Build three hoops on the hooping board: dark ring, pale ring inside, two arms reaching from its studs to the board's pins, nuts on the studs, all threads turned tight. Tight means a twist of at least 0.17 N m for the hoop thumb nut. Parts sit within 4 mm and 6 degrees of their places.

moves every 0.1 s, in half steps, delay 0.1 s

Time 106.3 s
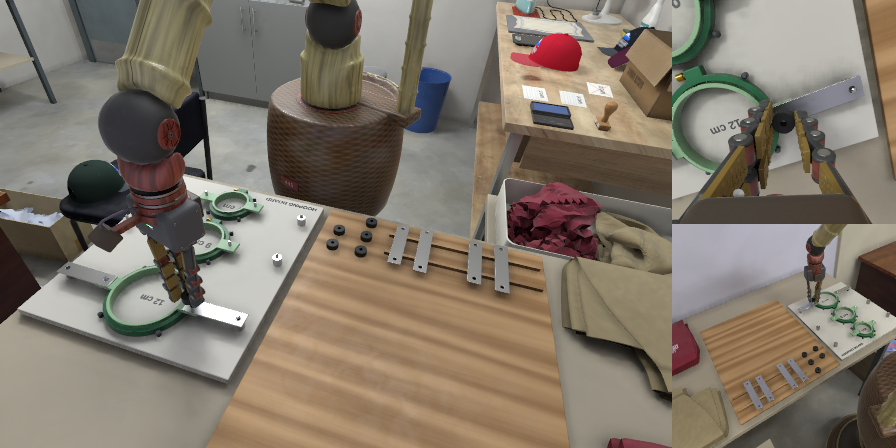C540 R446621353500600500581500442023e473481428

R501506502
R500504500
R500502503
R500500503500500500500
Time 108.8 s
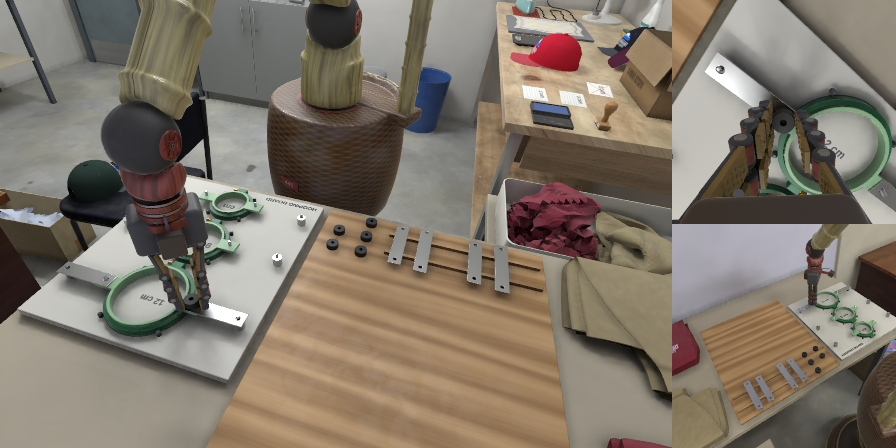C540 R446623353500600501400500492023e473483427

R501496504498630501500
R501494504499630498500
R501494504499630498500
R500496503499630498500
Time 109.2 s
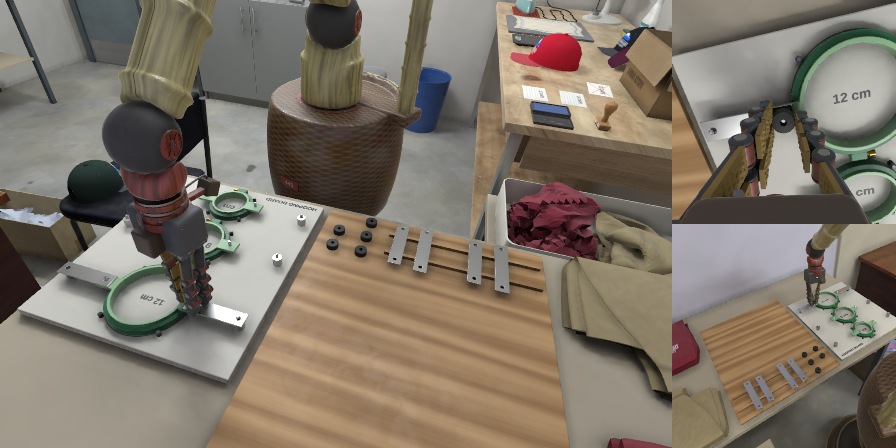C540 R446623354500600500424500565023e473483427

R500496503500628500500
R501496502500630500500
R501496502498630501500
R502496503498630501500
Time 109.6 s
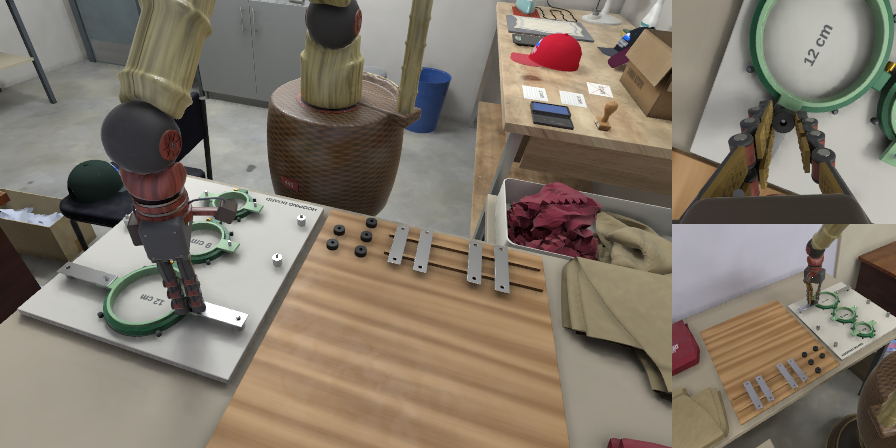C540 R446623354500600500503500600023e473483427

R501494504499628498500
R500494503499630498500
R500496503499630498500
R501496502500622500500
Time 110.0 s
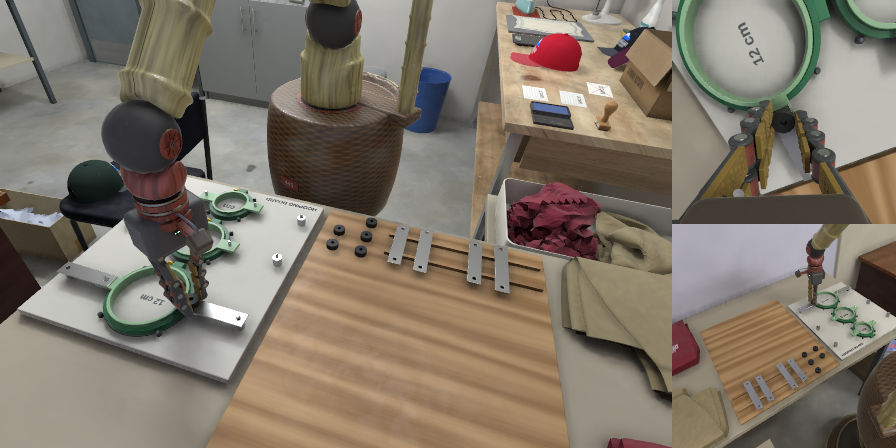C540 R446623354500600500586500551023e473483427

R501496502500580500500
hold
R500496503498506501500
Re496502485
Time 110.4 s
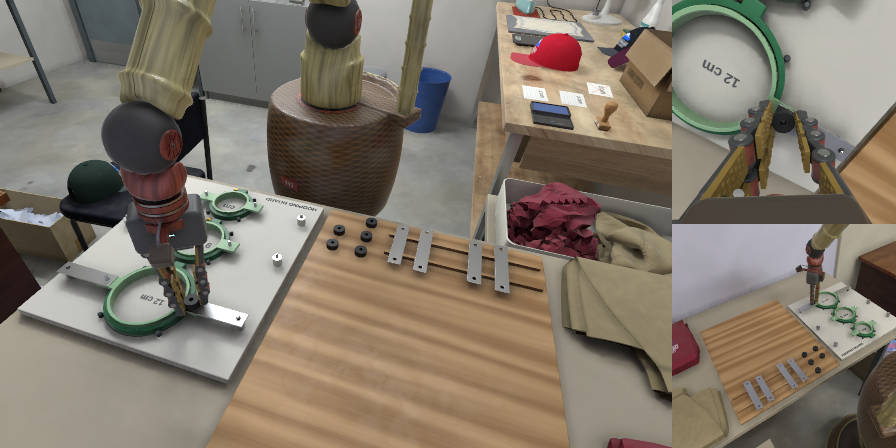C540 R446623354500600500596500528023e473483427

hold
hold
hold
R500496503500500500510
hold
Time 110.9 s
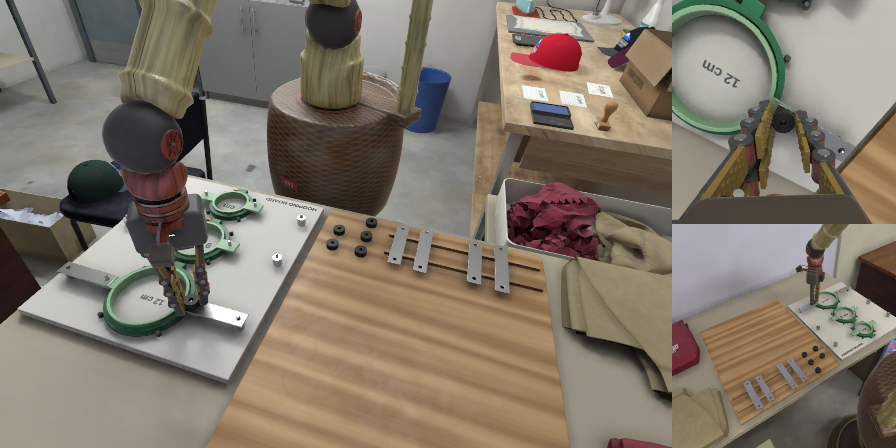C540 R446623354500600500596500528023e473482427

hold
hold
hold
hold
R501496504500474500500
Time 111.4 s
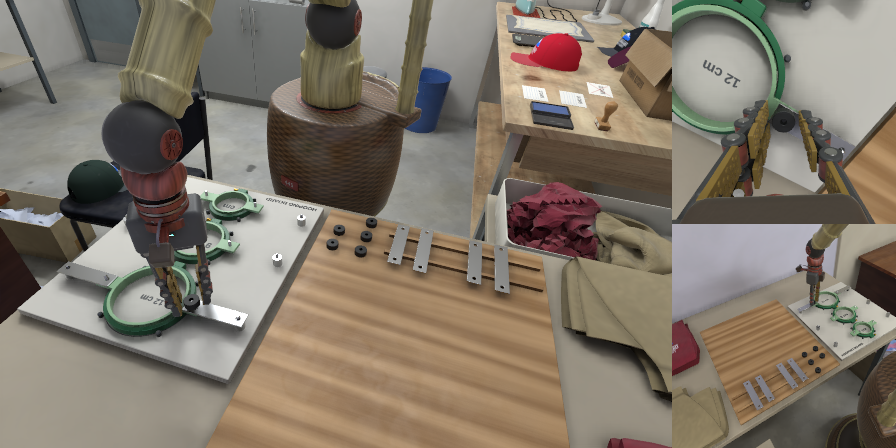C540 R446623354500600500596500528033e473482427

R501496504500426500500
R500496503500388500500
R500496503500372500500
R500496503500370500500
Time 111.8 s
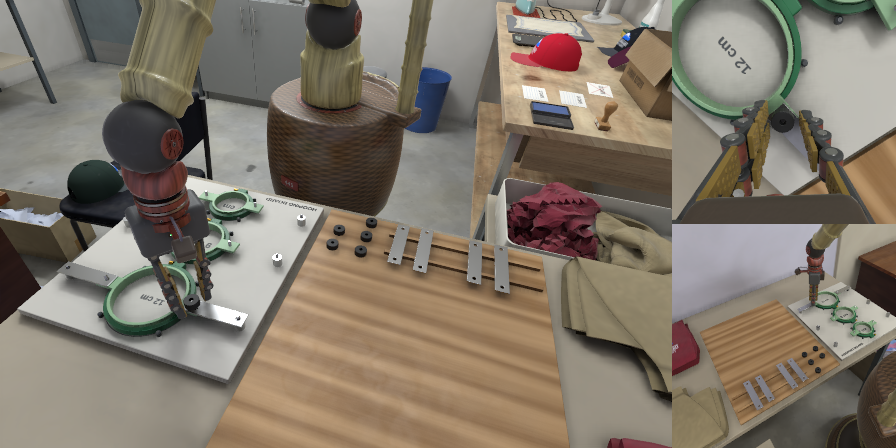C540 R446623354500600500568500573033e473482427

R500496503500370500500
R498498504500370500500
R498498504500370500500
R500496503500372500500
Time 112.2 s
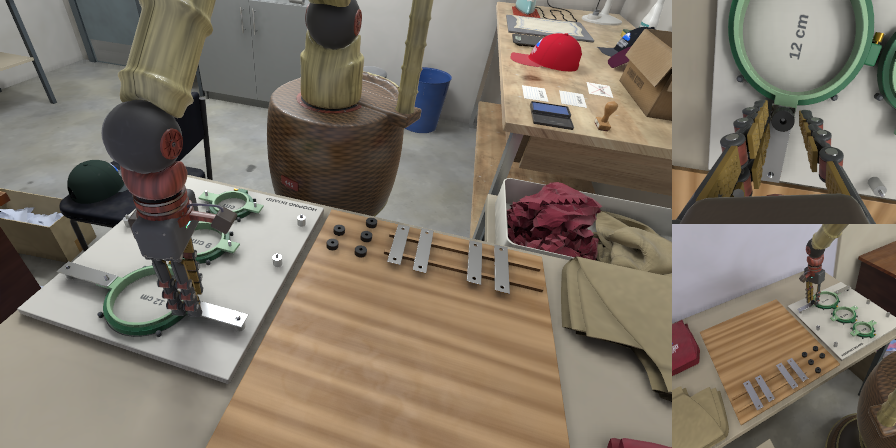C540 R446623354500600500485500599033e473482427

R498496501498372501500
R498496501498370501500
R500496503501370502500
R501496502501370502500
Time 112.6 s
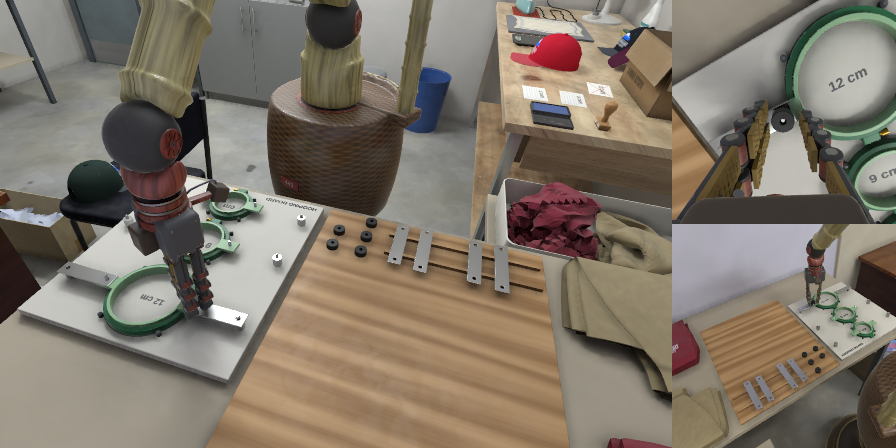C540 R446623354500600500408500540033e473482427

R501496502500370500500
R500496503500370500500
R498496501500372500500
R500496503501372502500
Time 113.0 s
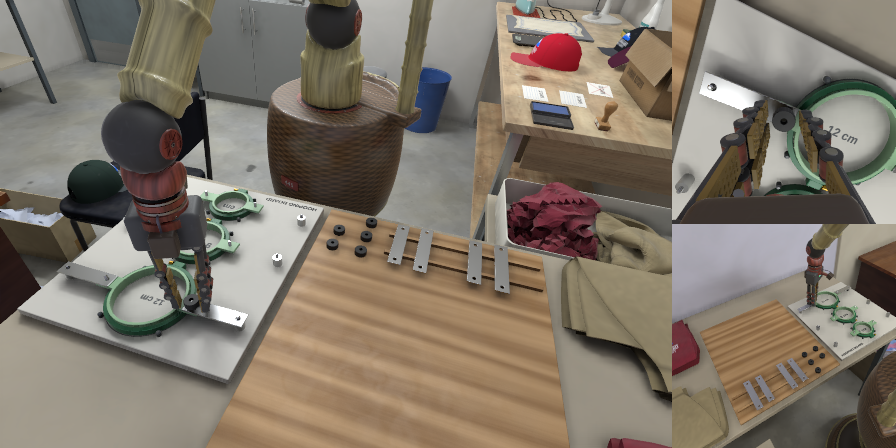C540 R446623354500600500407500463033e473483427

R501498502500370500500
R501496502500370500500
R500496503500370500500
R500496503498370501500
